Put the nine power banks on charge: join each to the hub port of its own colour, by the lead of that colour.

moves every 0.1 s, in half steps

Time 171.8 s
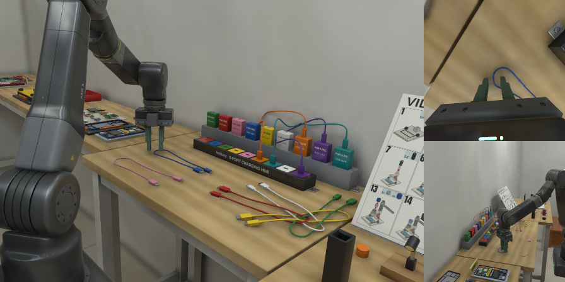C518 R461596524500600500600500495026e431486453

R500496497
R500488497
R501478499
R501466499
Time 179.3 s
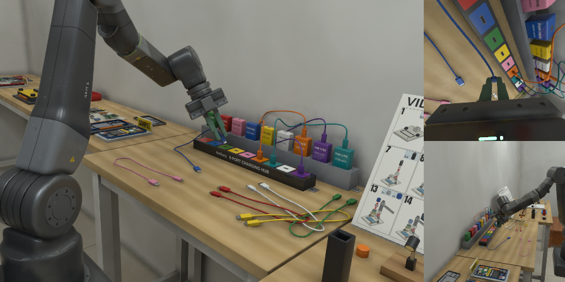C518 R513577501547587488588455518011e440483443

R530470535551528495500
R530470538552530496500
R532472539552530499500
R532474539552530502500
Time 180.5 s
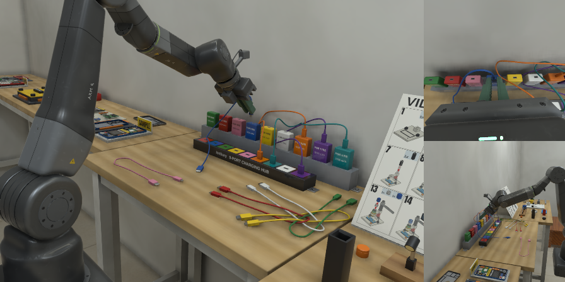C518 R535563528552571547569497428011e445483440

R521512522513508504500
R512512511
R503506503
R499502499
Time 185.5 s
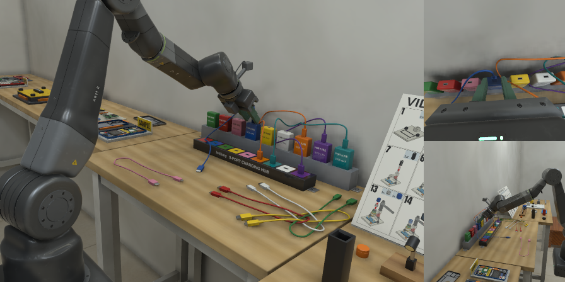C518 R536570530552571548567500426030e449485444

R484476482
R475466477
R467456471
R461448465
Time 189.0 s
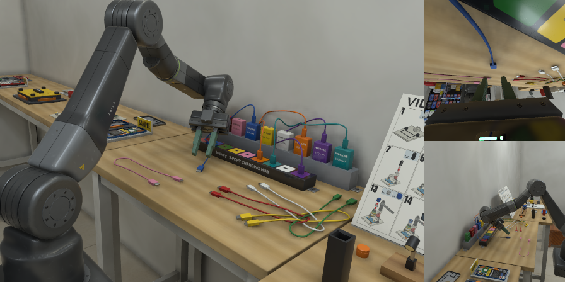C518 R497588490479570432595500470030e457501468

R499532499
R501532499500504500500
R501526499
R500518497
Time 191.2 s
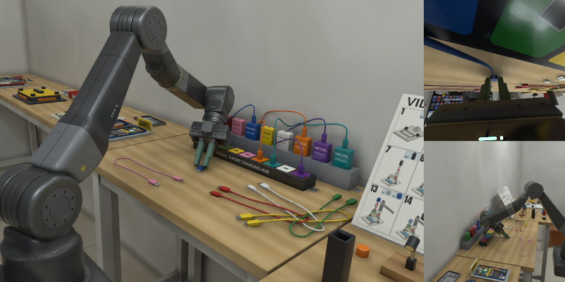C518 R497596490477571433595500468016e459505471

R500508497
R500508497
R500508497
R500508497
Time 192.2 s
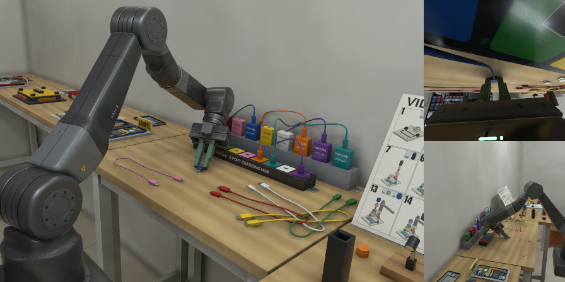C518 R497597490477571433595500468015e459505471

hold
hold
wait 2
R499492499
R499484499
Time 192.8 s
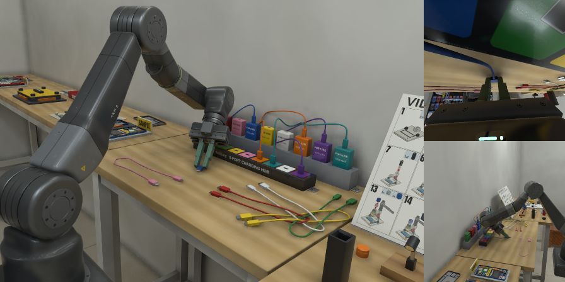C518 R497596490477571433595500468015e459505471

R500474497
R501468499501500499500
R503464506507500490500
R503462511511500475500
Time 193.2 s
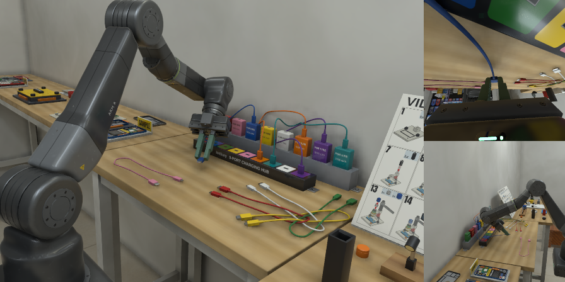C518 R498589491481574436594495467015e457501468

R508468515516500461500
R511476521520500451500
R513480525523500445500
R513482528527500443500
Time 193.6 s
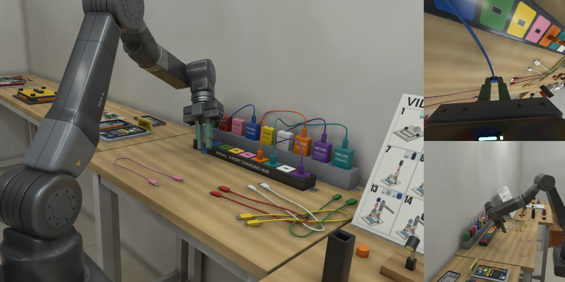C518 R500584496511585448587466464015e448493461

R514484529533500446500
R513484530537498450500
R512484535539498454500
R512484538543496458500
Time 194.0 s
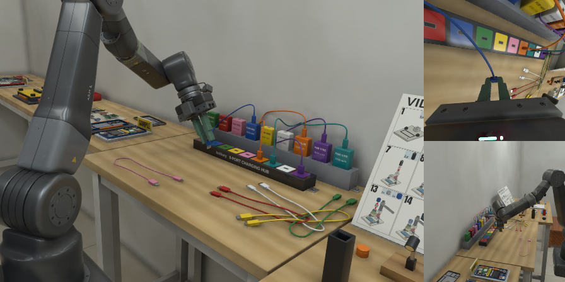C518 R503581504543586472571448453015e439486452

R512486540549496464500
R509486543555496469500
R508486545558496477500
R508488548559494486500
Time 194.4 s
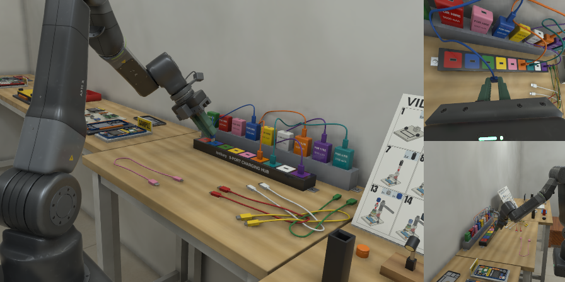C518 R505578514561579507563458435015e435482443

R507490549561494495500
R507494549561494504500
R505500545554494511500
R506506541543494515500
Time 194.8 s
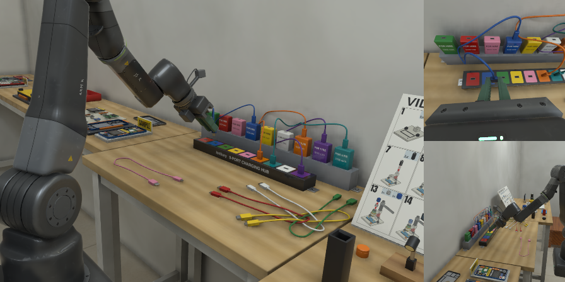C518 R506578524557571541566489426015e437480438

R509514535526496513500
R511522524513500509500
R508518512
R503508503501500501500
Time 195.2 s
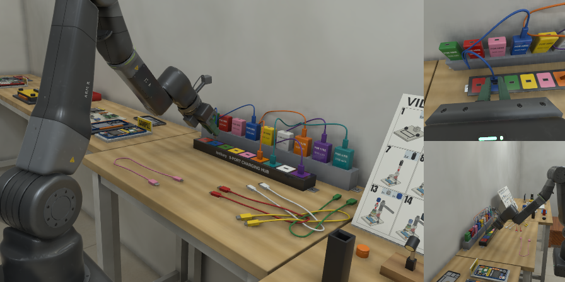C518 R507582529553570548567500426015e441482441

R501502499
R500502497
hold
hold
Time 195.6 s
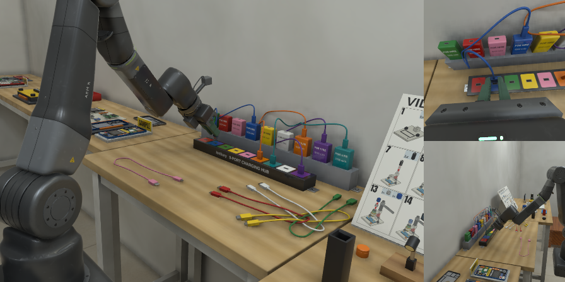C518 R507582529552571548567500426015e441482441

hold
R501506499
R500514500
R500516500
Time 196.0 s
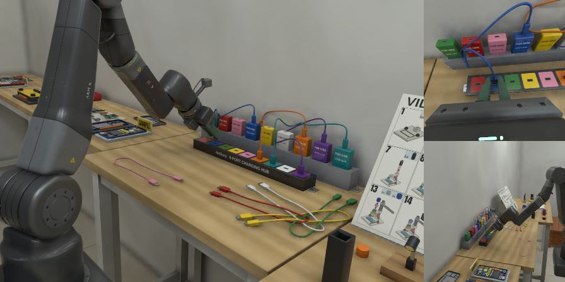C518 R507584529552570548567500426015e442483442

R499512499
R500512497
R500512497
R500512497
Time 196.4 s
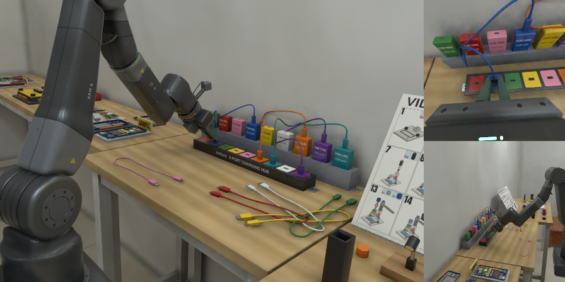C518 R507586529553570548567500426015e444483443

R499516499
R499520499
R501522499
R501526499
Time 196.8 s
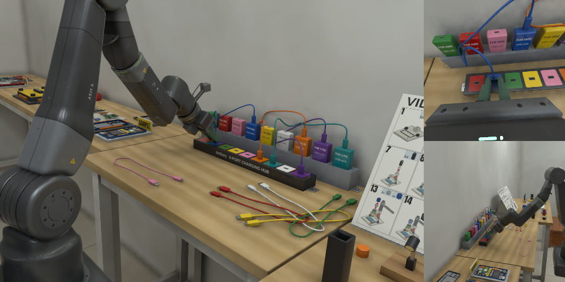C518 R507587529553569549567500426015e445484443

R501528499
R501526499
R500528500
hold
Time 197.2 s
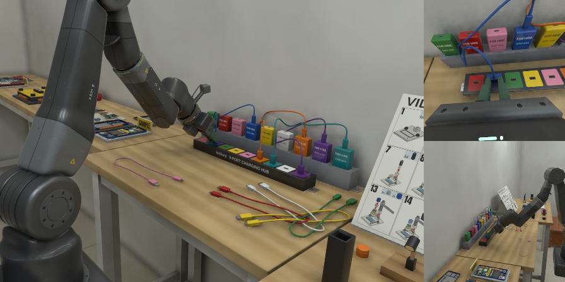C518 R507588529554568549567500426015e446484444

R501526499
R501516499
R501504499
R500502500
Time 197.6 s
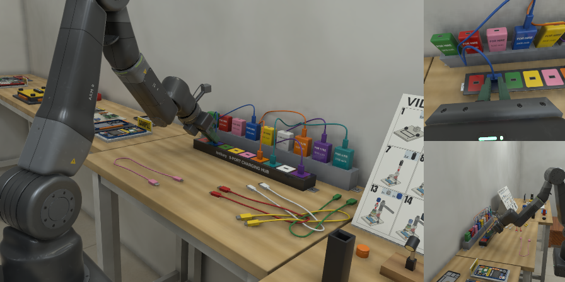C518 R507588529553570548567500426015e445484444

hold
hold
R500502497499500501512
hold
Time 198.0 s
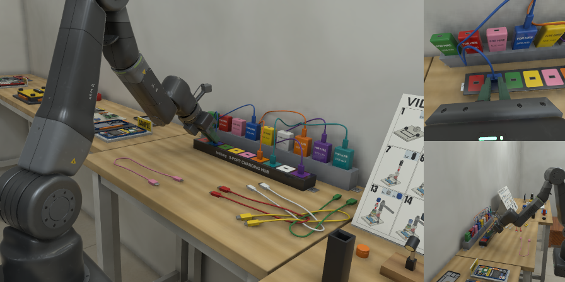C518 R507588529552571548567500426015e444484444

hold
hold
R499498499
R494490495
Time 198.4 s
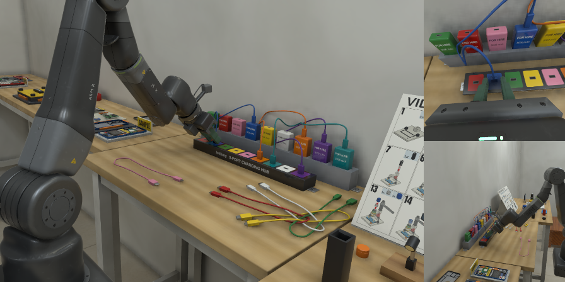C518 R507588529552571548567500426027e444484444

R487482488
R478472480
R470462473
R466452466
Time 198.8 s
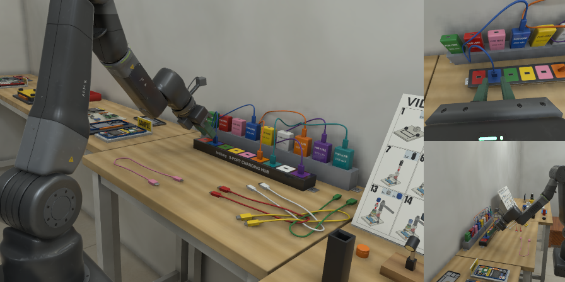C518 R502581524552571548567500426027e439481438

R461448462499498499500
R461456457491492492500
R462470455481486483500
R468484458469480478500
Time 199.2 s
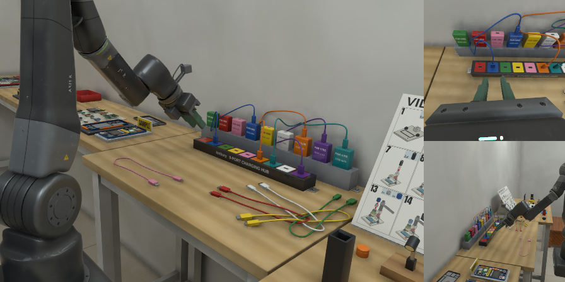C518 R494573515555571545572487432027e431477426

R472496459459474477500
R477502460454474477500
R478506461452474478500
R480508463452472481500
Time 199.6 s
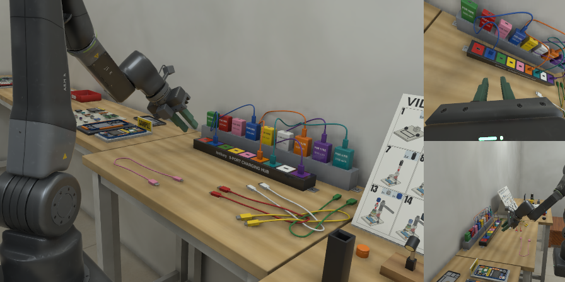C518 R489573507559574532579455458027e427476421

R480508463452472484500
R481508464450474487500
R481510464450474490500
R481512464450474493500
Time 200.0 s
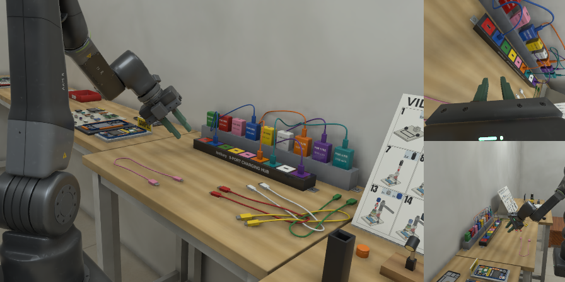C518 R485576499561577516579439494027e426476421

R481512464449474494500
R483512465449472497500
R483512465449474500500
R484514464448476501500
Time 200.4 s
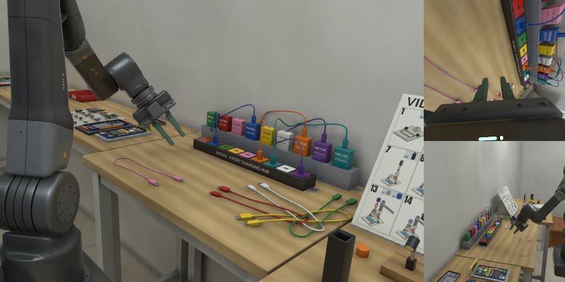C518 R481578492561579498575443533027e425476423

R484514467448476504500
R484514467448476507500
R485516465449476508500
R485518465450478511500
